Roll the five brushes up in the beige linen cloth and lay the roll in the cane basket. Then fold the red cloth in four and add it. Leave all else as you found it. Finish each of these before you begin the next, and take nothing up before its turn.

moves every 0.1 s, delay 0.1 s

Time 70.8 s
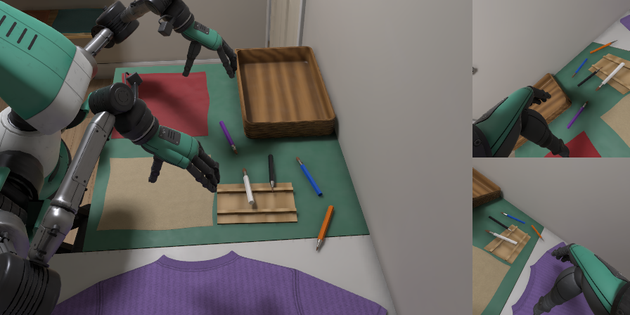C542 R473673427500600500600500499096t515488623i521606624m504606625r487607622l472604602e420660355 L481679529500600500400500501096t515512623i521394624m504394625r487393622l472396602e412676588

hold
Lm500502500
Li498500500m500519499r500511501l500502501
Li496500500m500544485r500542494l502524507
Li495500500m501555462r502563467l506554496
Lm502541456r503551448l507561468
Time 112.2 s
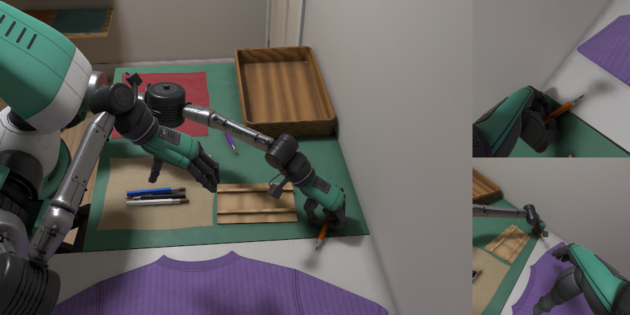C542 R473674427500600500600500499096t515488623i521606624m504606625r487607622l472604602e420660354 L552732446513599495409514539002t518467606i519443607m507457573r490460565l479461558e454690508

Lt500497499m500500497r500500497l500500498
L500500500m500500497
Lm500500497r500499498l500499498
hold
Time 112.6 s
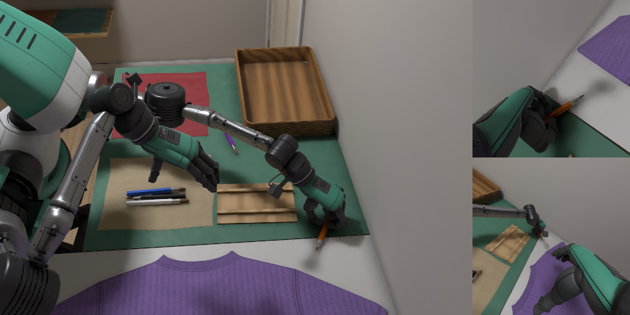C542 R473673427500600500600500499096t515488623i521606624m504606625r487607622l472604602e420660354 L552732446513599495409514539001t518466606i519443608m507457568r490460561l479461555e454690508

hold
L500500500m500499499r500499498l500499499
L500496500
L500492500
L500486500
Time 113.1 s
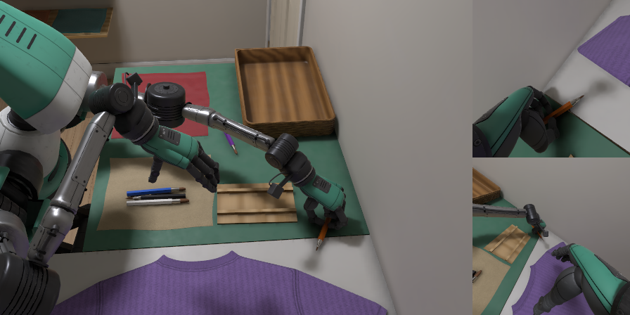C542 R473674427500600500600500499096t515488623i521606624m504606625r487607622l472604602e420660354 L552731446513599495409514539001t518466606i519443608m507456566r490459559l478459554e454690508

L500481500t500496498i501506498m500500499
L500476500t500495498m500500498r499499499l500500499
L499476500
L499483500i501506497m500500498r500499498l500499498
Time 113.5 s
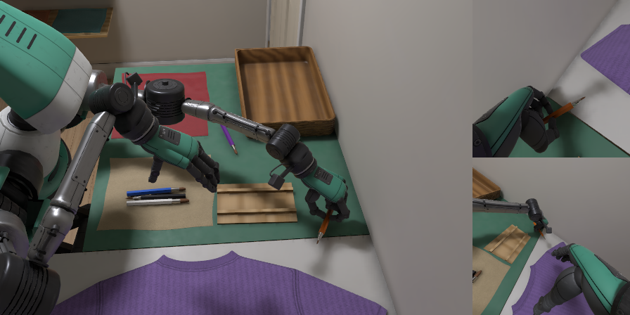C542 R473673427500600500600500499096t515488623i521606624m504606625r487607622l472604602e420660354 L552724446513599495409514539001t518466606i519444608m507456565r490458558l478459553e454686508

hold
hold
hold
L500500500
L497499500500501500500
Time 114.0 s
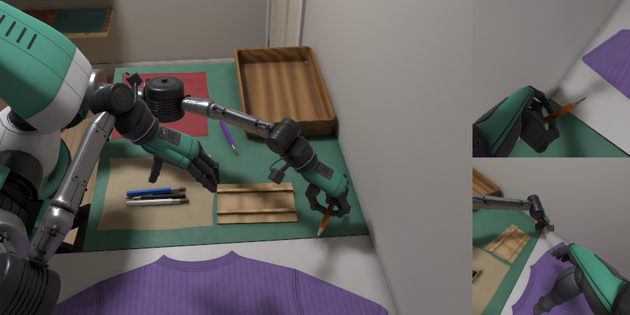C542 R473674427500600500600500499096t515488623i521606624m504606625r487607622l472604602e420660354 L552721446513599495409514539001t518466606i519444609m507456563r490457557l478458551e454685507

L485499504500505501500
L470499509501510503500
L459499513502513504500e504504555
L451497513502516505500e499502553
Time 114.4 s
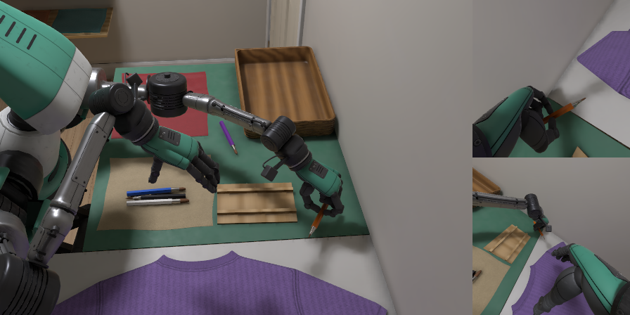C542 R473673427500600500600500499096t515488623i521606624m504606625r487607622l472604602e420660354 L548721447512599494410513542001t518466606i519444609m507456563r490457557l478458551e455686517

L446498514502517506500e496503551
L443498515502518506500e493505546
L443499515503519506500e492505540
L443497514503519507500e490503535
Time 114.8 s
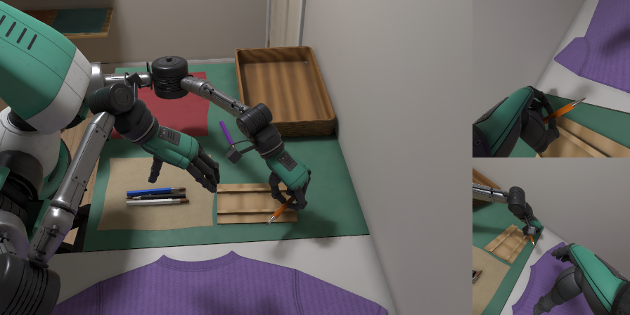C542 R473674427500600500600500499096t515488623i521606624m504606625r487607622l472604602e420660354 L526721453504600496422505563001t518466606i519444609m507456563r490457557l478458551e454688537

L442499514503519507500e490504531
L443498514502519507500e489504529
L443498515502519507500e489504526
L443499515503519507500e489504523
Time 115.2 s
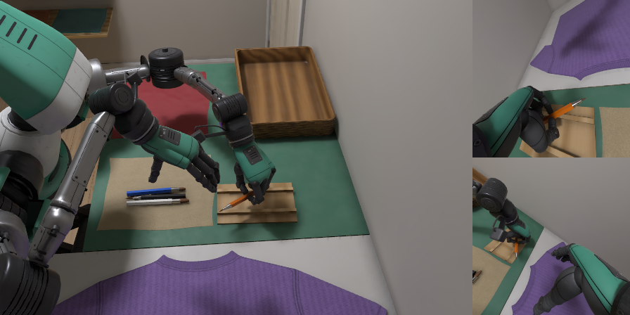C542 R473673427500600500600500499096t515488623i521606624m504606625r487607622l472604602e420660354 L504720458496600500441498580001t518466606i519444609m507456563r490457557l478458551e450689551

L443499514503518506500e489503521
L443499514503518506500e489503519
L443499514503519507500e490503517
L443499514502519507500e490503515
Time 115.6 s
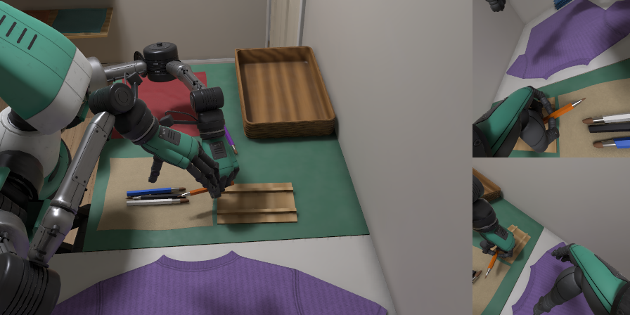C542 R473673427500600500600500499096t515488623i521606624m504606625r487607622l472604602e420660354 L481720464489599505462491592001t518466606i519444609m507456563r490457557l478458551e445690560

L445501513502518507500e491504513
L452506511502516506500e492505511
L462512509502513505500
L476520506502508503500
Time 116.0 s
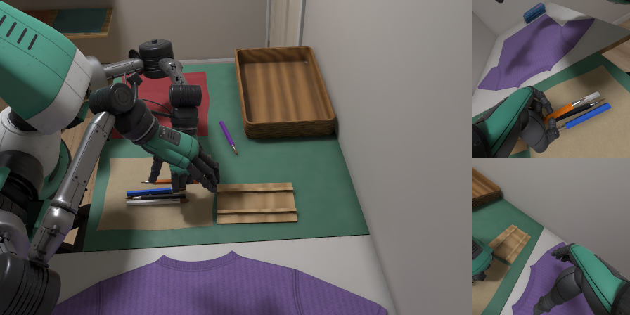C542 R473673427500600500600500499096t515488623i521606624m504606625r487607622l472604602e420660354 L462720469483598511484487598001t518466606i519444609m507456563r490457557l478458551e441692565

L488521503501504502500
L495514501
Lt501497499i500504498r500500499
L500500500t500499500i500501500r500500499
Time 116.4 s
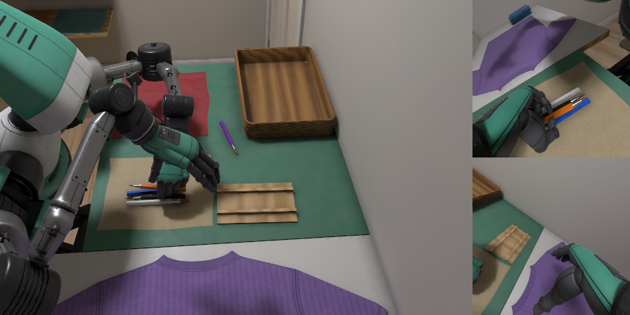C542 R473673427500600500600500499096t515488623i521606624m504606625r487607622l472604602e420660355 L453728471481597514494484599001t518466606i519444609m507456563r490457557l478458551e439695567

Lt500501500i500499500r500500501
Lt500502500i500498500r500500501
Lt500503500i500497499
Lt500503500i500497500
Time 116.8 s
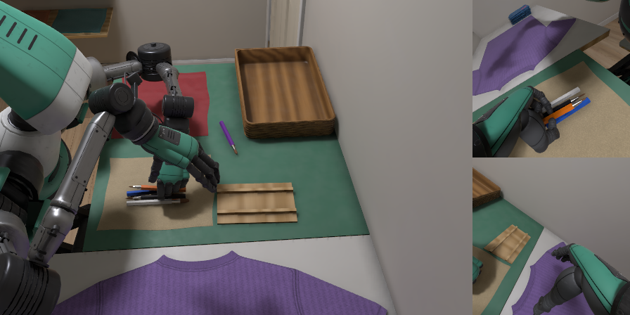C542 R473673427500600500600500499096t515488623i521606624m504606625r487607622l472604602e420660355 L453728471481597514494484599003t518467606i519443609m507456563r490458557l478458551e439695567

Lt500504500i499494499m500501504r500501502l500500502
Lt500502500m500500506r500500504l501502505
Lm500500506r500501504l500501503
Lt500499500i499499500m500500506l500502505
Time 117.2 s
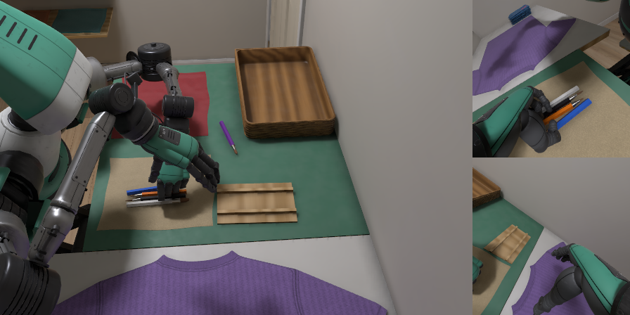C542 R473673427500600500600500499096t515488623i521606624m504606625r487607622l472604602e420660355 L453728471481597514494484599009t518471606i518437608m507456567r490458559l478459553e439695567

Lm500500505r499500502l500501504
Lr499500502l501501503
hold
Lr500500502l501500501
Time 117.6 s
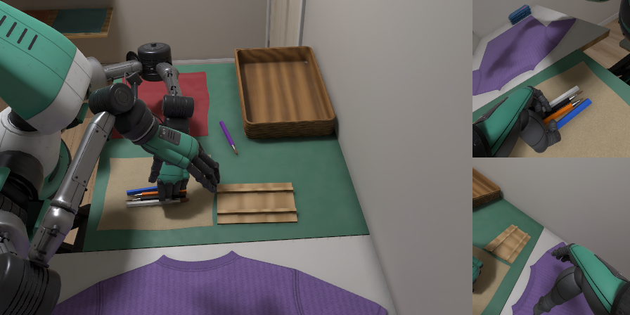C542 R473673427500600500600500499096t515488623i521606624m504606625r487607622l472604602e420660355 L453728471481597514494484599009t518470606i518436608m507456574r490459563l479461559e439695567

hold
Lt500501500i500499500r500500502
L502490504500498499500t499504500i499496500
L505478510500494499500r500501501
L509477518500489498500i500498500
L512485522500484497500r500501501
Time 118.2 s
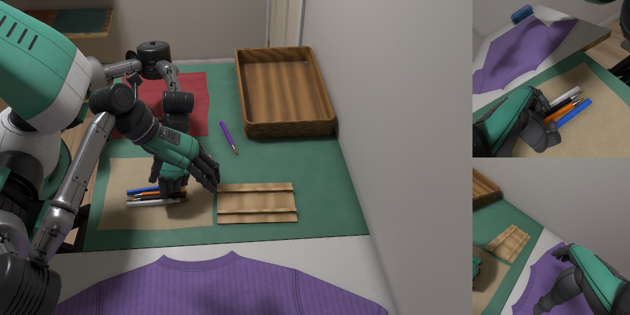C542 R473674427500600500600500499096t515488623i521606624m504606625r487607622l472604602e420660355 L454724472481597514491484598014t517473606i517433608m507456574r490459565l479461560e438694568

L513494525500481496500
L513498525500480495500
L513500525500481495500
L513500524500481495500e476493519
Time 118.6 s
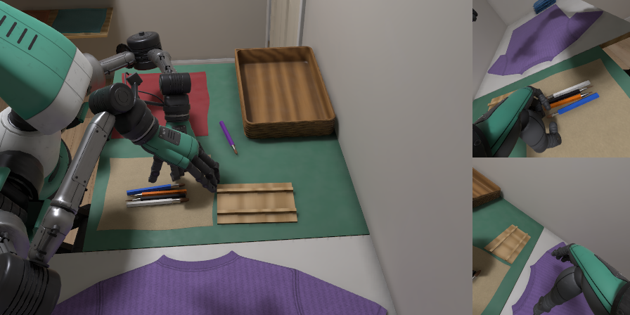C542 R473673427500600500600500499096t515488623i521606624m504606625r487607622l472604602e420660354 L458721481483598509470486594015t517474606i517433608m507456574r490460566l479461560e430691577

L513500524500480496500
L513499524500480496500
L512500524500480496500
L513500524500481495500
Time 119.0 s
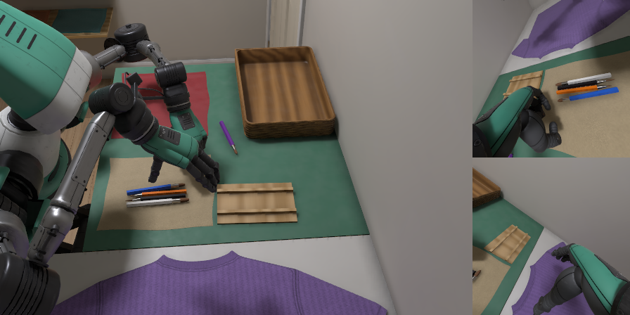C542 R473673427500600500600500499096t515488623i521606624m504606625r487607622l472604602e420660354 L465721491487599504442489581015t517474606i517433608m507456574r490460566l479461560e421689584

L513500524500481495500
L513499525500480495500
L512499525501480496500
L512500524501480496500
